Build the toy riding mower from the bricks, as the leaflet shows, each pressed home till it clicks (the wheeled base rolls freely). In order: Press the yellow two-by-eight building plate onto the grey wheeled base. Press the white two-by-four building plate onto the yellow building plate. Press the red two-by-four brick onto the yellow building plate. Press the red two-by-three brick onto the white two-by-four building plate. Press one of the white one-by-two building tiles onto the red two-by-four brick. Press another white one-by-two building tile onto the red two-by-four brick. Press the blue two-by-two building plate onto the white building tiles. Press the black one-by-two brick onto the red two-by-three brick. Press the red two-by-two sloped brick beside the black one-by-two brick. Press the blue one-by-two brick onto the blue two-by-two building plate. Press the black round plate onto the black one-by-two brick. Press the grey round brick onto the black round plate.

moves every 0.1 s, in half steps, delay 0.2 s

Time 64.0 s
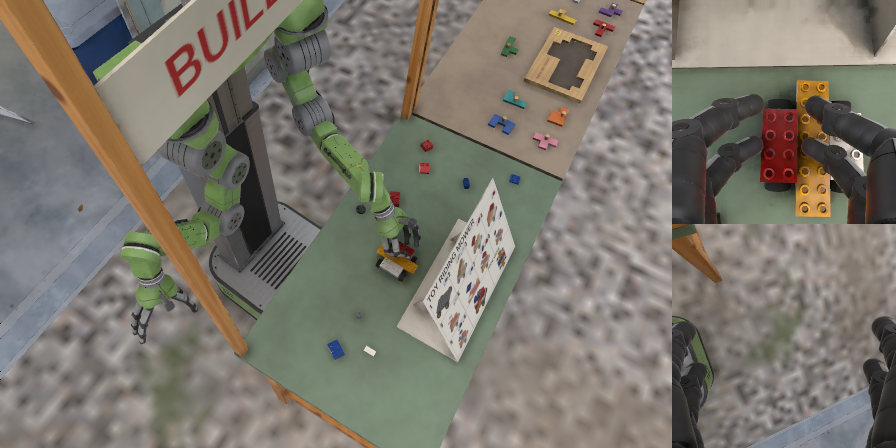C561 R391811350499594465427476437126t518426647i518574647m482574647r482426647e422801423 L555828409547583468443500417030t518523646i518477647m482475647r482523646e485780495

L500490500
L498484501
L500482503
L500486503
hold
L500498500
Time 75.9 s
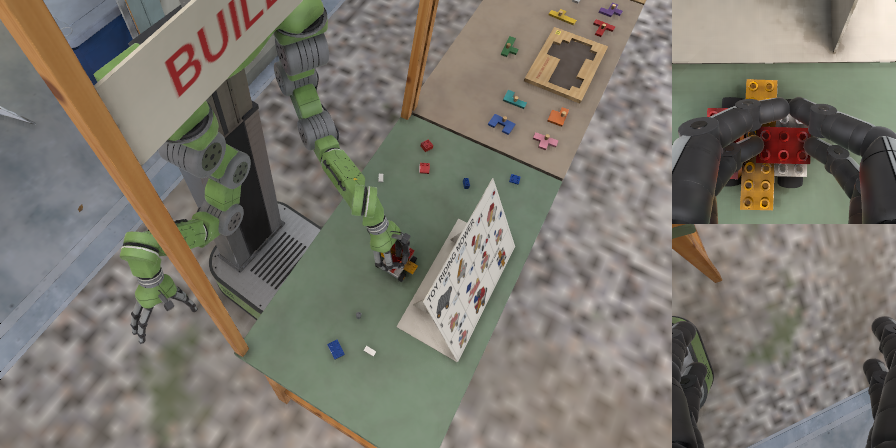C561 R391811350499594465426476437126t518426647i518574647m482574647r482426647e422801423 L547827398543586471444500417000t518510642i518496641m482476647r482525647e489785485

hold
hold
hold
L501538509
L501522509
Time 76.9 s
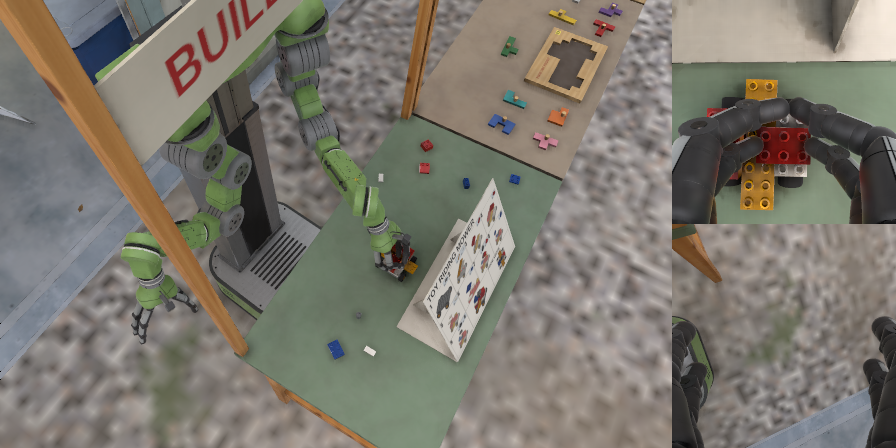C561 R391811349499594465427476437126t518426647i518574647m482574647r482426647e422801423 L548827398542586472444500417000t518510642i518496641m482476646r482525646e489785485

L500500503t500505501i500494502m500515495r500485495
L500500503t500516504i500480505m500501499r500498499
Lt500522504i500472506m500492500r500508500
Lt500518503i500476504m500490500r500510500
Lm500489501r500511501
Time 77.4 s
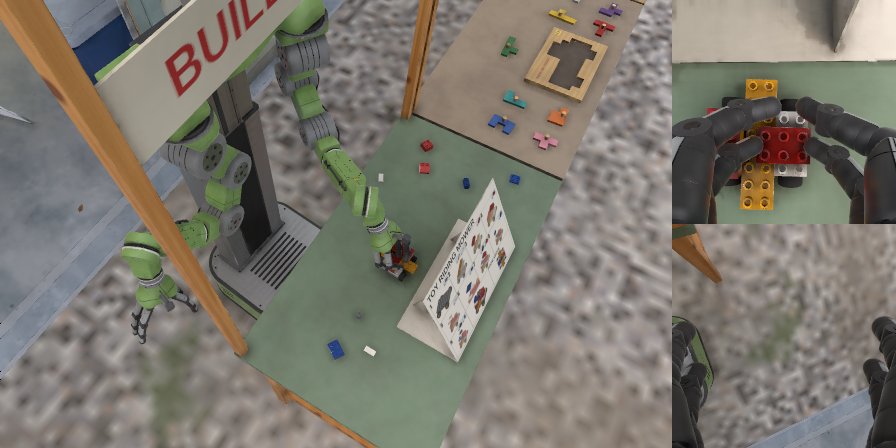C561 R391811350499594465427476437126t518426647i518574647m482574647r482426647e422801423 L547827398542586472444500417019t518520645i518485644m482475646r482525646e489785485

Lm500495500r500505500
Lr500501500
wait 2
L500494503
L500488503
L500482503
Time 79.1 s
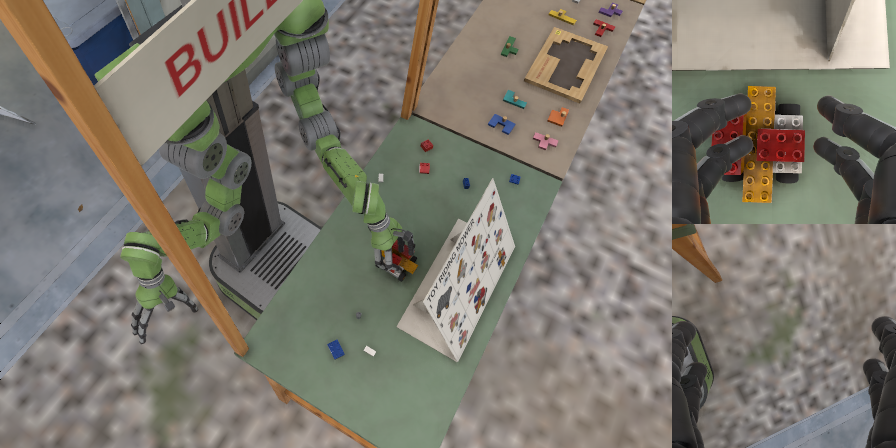C561 R391811350499594465427476437126t518426647i518574647m482574647r482426647e422801423 L548821397543586472444500417045t518530647i518469647m482468646r482532647e489783483

L501506408492498489500t500495500i500505500m500505500r500495500
L499522420493498490500t500499500i500501500m500501500r500499500
L499530440494500492500t500494498i500506498m500505498r500494498
L499530464494500495500t500499500i500502500m500502500r500498500
L500524486t500496499i500505499m500505499r500495499
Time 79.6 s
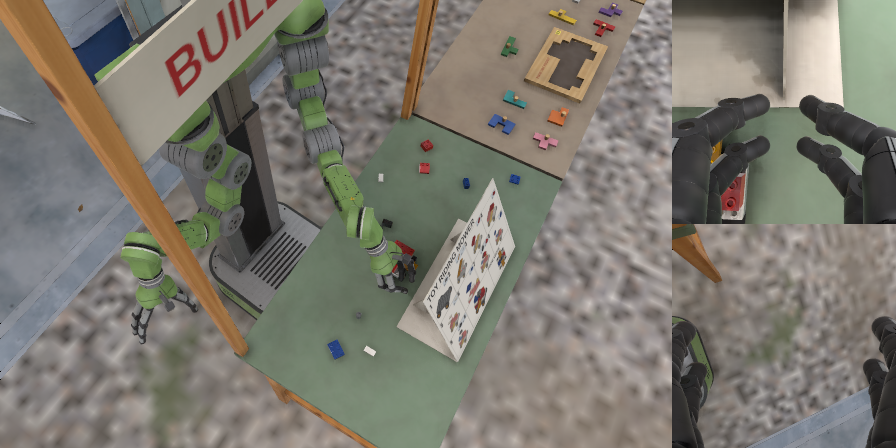C561 R391811349499594465427475437126t518426647i518574647m482574647r482426647e422801423 L548821377550581469446501416021t518518647i518481647m482481646r482519647e492781468

L500514500t500494498i500509497m500509497r500491497
Lt500501501i500499501m500499501r500501501
Lt500503501i500496501
hold
B500499500
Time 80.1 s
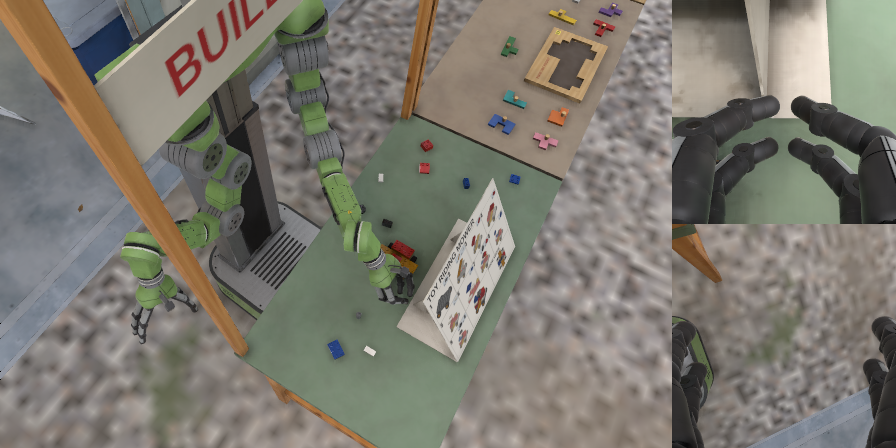C561 R391811350499594465427476437126t518426647i518574647m482574647r482426647e422801423 L548826371552579467446500416007t518512645i518489645m482488644r482511645e492782465

Lr500501500 B496492500
B488480500
B480467500
B475458499
B472452499
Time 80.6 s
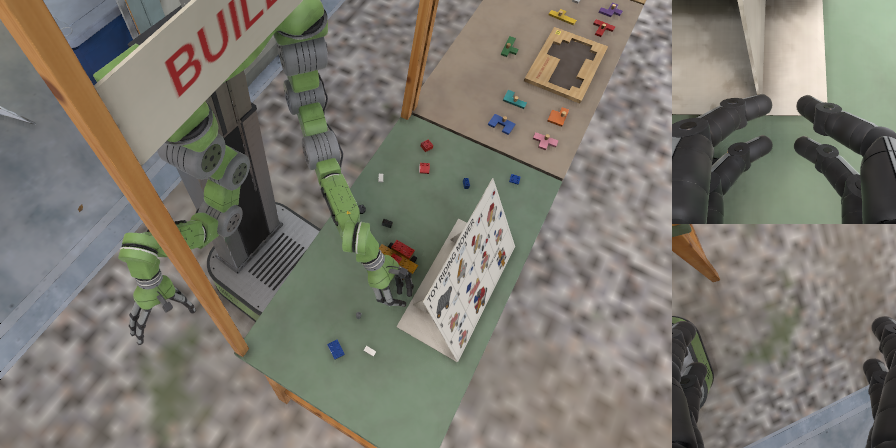C561 R389810348498594465427475437126t518426647i518574647m482574647r482426647e418801421 L546827370551579466446499416017t518517646i518483646m482483647r482517647e488782464

L494498499502500499500 B472452500
B475457500
L507502503 B481468500
B488481500
hold
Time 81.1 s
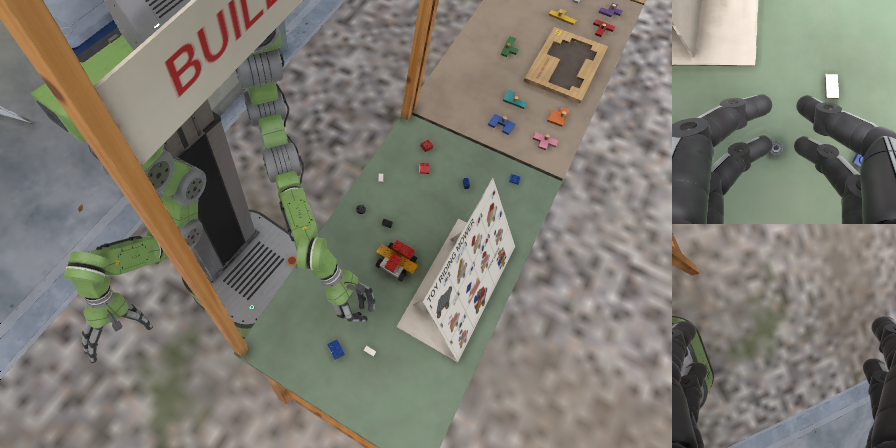C561 R360811337499594465426476437126t518426647i518574647m482574647r482426647e392801410 L518826359552579467446501416018t518517646i518483646m482483647r482517647e463782453

hold
hold
hold
hold
hold
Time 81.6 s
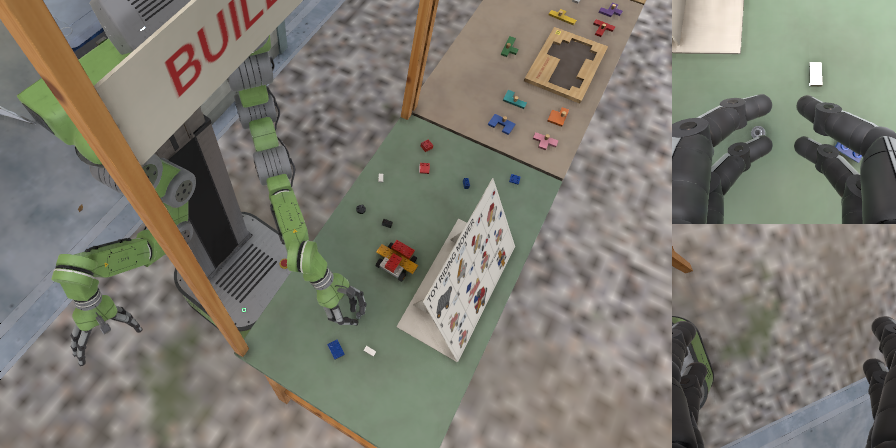C561 R357810336498594465427475437126t518426647i518574647m482574647r482426647e387801409 L514826358551579467446500416018t518517646i518483646m482483647r482517647e458782451

hold
hold
hold
L505488496
L509478489
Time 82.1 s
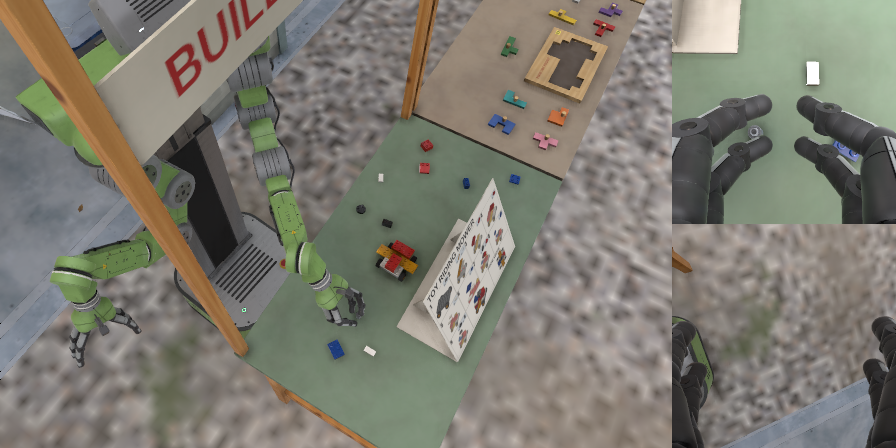C561 R356811335499594465426476437126t518426647i518574647m482574647r482426647e387801408 L513826357552579467446500416018t518517646i518483646m482483647r482517647e458782451

L522480469
L537496452
L549518435
L553538430
L544546441
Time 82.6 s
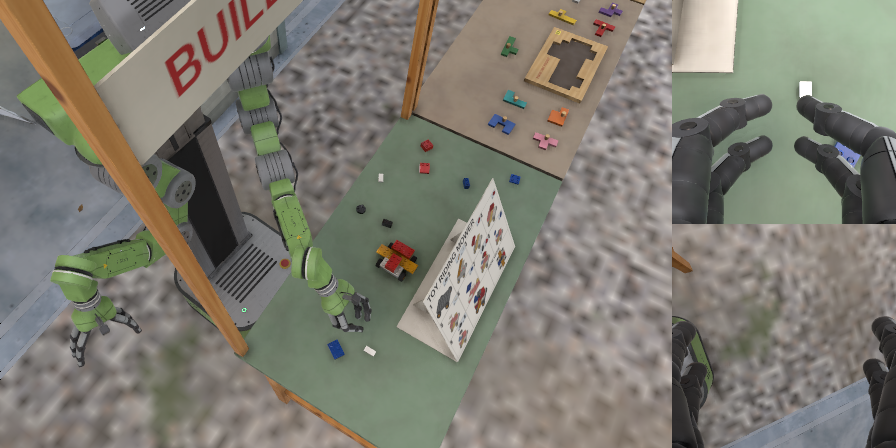C561 R356811335499594465426476437126t518426647i518574647m482574647r482426647e387801408 L518824350552579467446500416018t518517646i518483646m482483647r482517647e461778444

L529548462497500500500
R498498504 L514540482
L504528495
L500514500
hold
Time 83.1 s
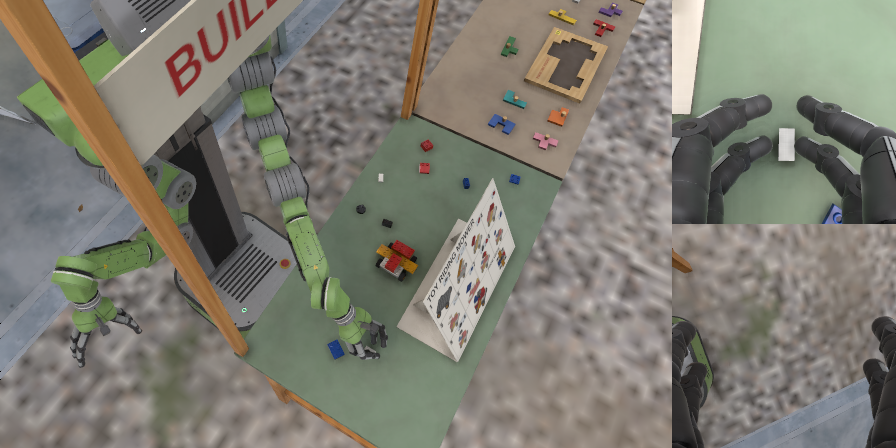C561 R356811335499594465426475437126t518426647i518574647m482574647r482426647e387801408 L528835337552579468447500415018t518517646i518483646m482483647r482517647e469772428

hold
hold
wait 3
L498498501
hold
hold
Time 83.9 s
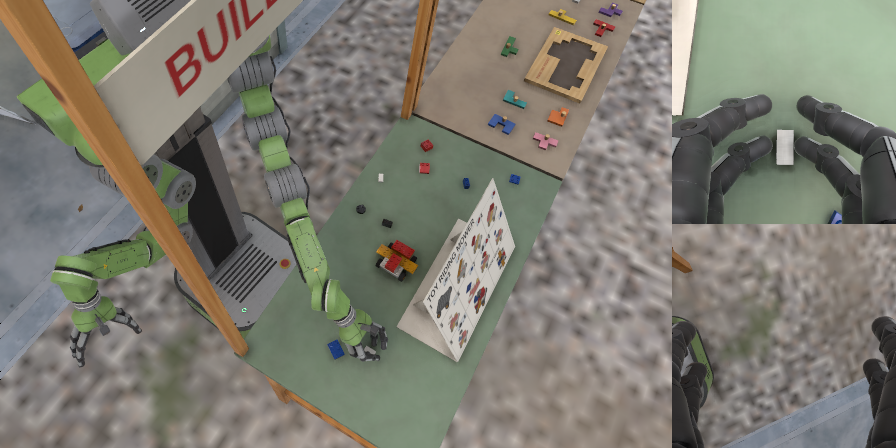C561 R356811335499594465426476437126t518426647i518574647m482574647r482426647e387801408 L528837336552579467446500416018t518517646i518483646m482483647r482517647e469772428

hold
L500506503t500495500i500504500m500505500r500495500
L498514501500498500500
L498512501i500504500m500506500r500495500
L500504503500498500500t500495500i500505500m500506500r500494500
Lm500506500r500495500
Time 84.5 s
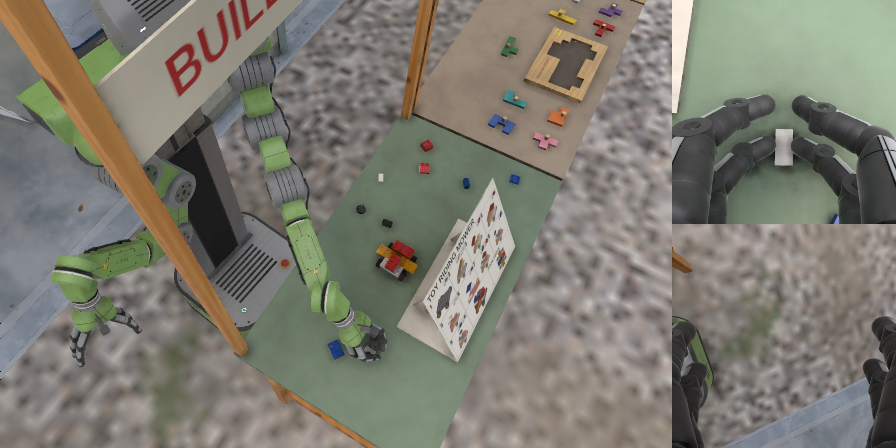C561 R356811335499594465426476437126t518426647i518574647m482574647r482426647e387801408 L528839336552579467447500415010t518512646i518486646m482487647r482513647e469772427

Lt500496500i500505500m500501499r500499499
L498498504t500495500i500505500r500501499
Li500505500
L500500503t500500499i500501500m500501500r500499500
Lt500496498i500507497m500508498r500492498
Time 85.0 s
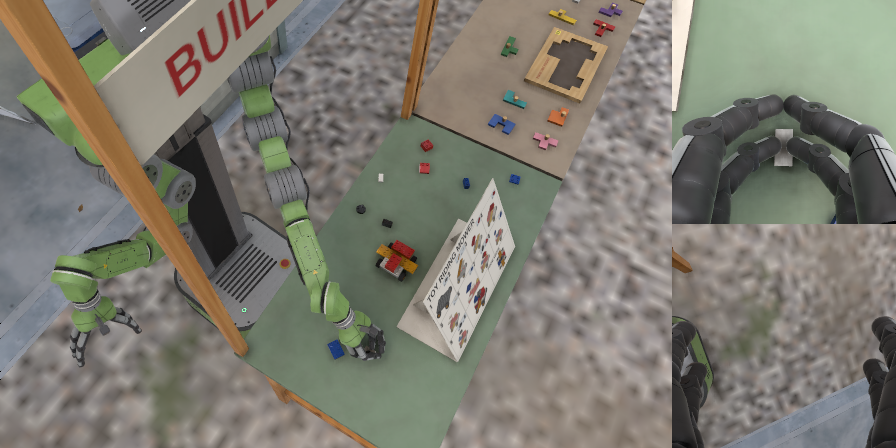C561 R356811335499594465426476437126t518426647i518574647m482574647r482426647e387801408 L528839336552579468447500415000t518506647i518492647m482490646r482510646e469772427

Lt500497498i500506497m500506498r500493498
L500496503t500492497i500511495m500512495r500488495
L500494503t500497499i500504498m500506498r500494498
L501490502i500504498
L500488500
L500484503t500498499i500504498
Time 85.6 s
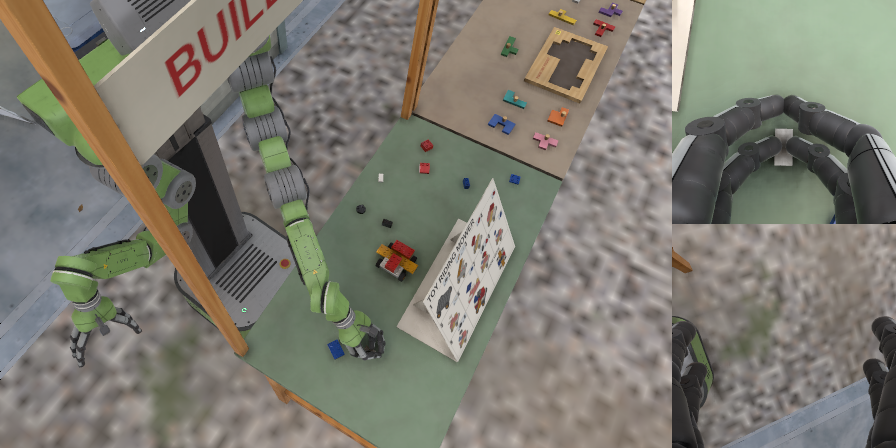C561 R356811335499594465426476437126t518426647i518574647m482574647r482426647e387801408 L528839336552579468447500415000t518506646i518493646m482491647r482510647e469772427

L498480504
L498476504
L500476500
L501484502
hold
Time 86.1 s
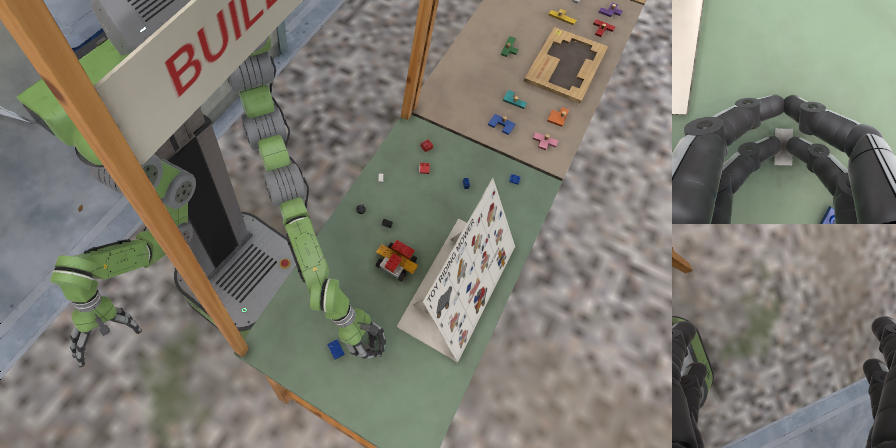C561 R356811335499594465426476437126t518426647i518574647m482574647r482426647e387801408 L528834336552579468447500415000t518506646i518493646m482491647r482510647e469771428

hold
hold
hold
L501488512500502500500
L504476522500508500500
L512472541500522500500
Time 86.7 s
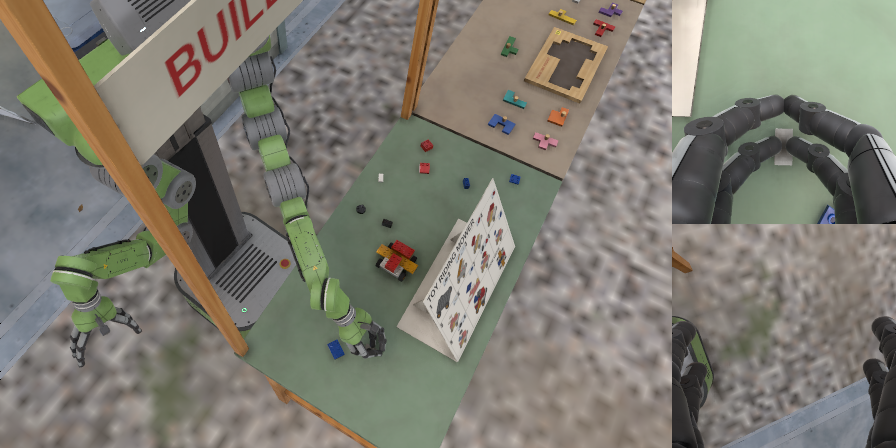C561 R356811335499594465426476437126t518426647i518574647m482574647r482426647e387801408 L528833336552579468447500415000t518506646i518493646m482491647r482510647e469771428

L518472559498534501500
L523474580498546501500
L525474590500554500500
L526478595500558500500
L526480595500558500500
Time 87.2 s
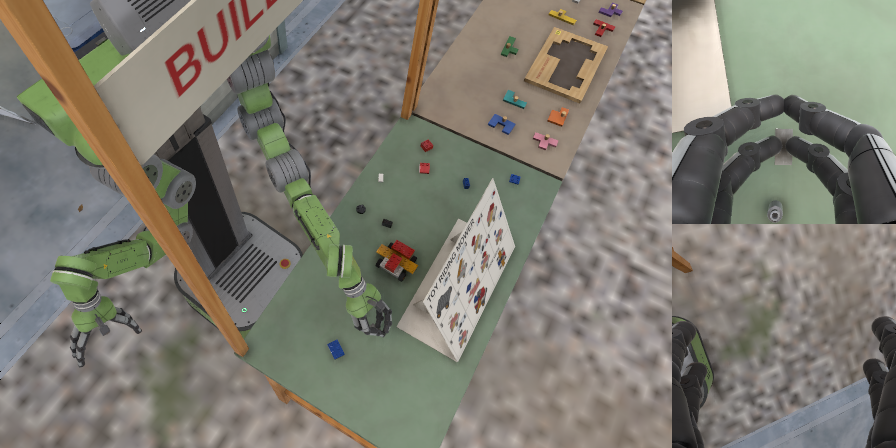C561 R356811335499594465426476437126t518426647i518574647m482574647r482426647e387801408 L532826350540579454425499433000t518506646i518493646m482491647r482510647e469778444

L528484593500558500500
L528486593500558500500
L526488595500558500500
L527488596500560500500t500498499
L527492596501560502500
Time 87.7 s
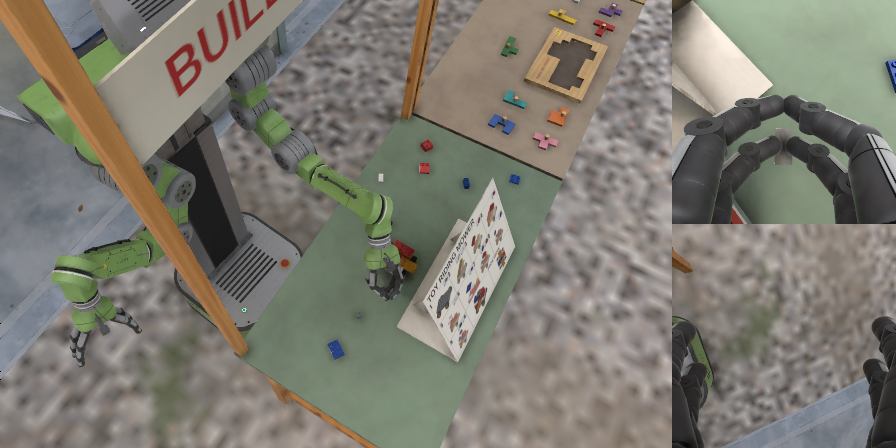C561 R356811335499594465426476437126t518426647i518574647m482574647r482426647e387801408 L538822375512579440402500480000t518506646i518493646m482491647r482510647e472781462

L527494596500558503500i500503499
L524498596501558502500
L524502596500558500500
L524506584500550500500
L517510569501540502500
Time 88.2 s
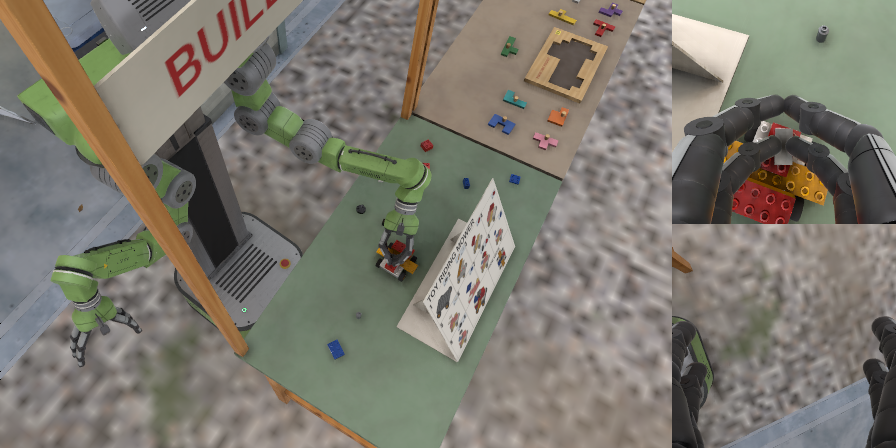C561 R356811335499594465426476437126t518426647i518574647m482574647r482426647e387801408 L543820400480579441406501533000t518506646i518493646m482491647r482510647e484777468

L511512546503526500500i500504498
L505514528503514500500e520500500
L501510512
hold
hold
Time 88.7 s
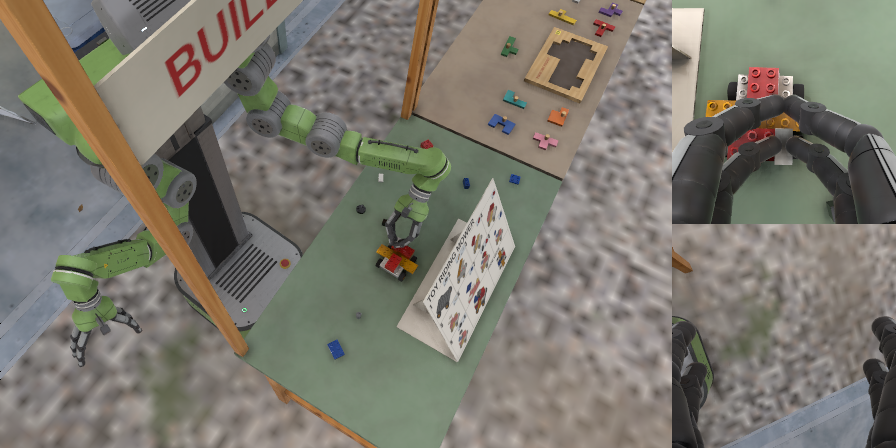C561 R356811335499594465426475437126t518426647i518574647m482574647r482426647e387801408 L547823413465579449417500556000t518506646i518493646m482491647r482510647e495772470

L498500501
hold
hold
L497500500500502500500
L496500498
L496504498500502500500
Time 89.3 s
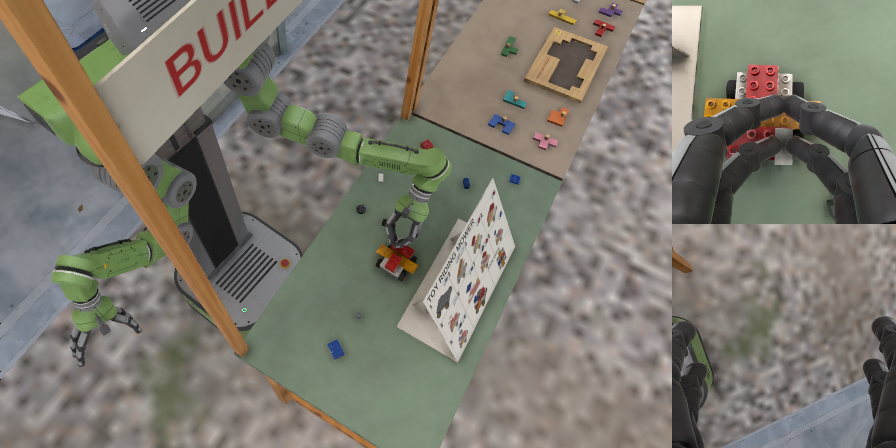C561 R356811335499594465426475437126t518426647i518574647m482574647r482426647e387801408 L547824413465579449417500556000t518506646i518493646m482491647r482510647e496773470

L497506500
L498506501
L498504501
L498502501
hold
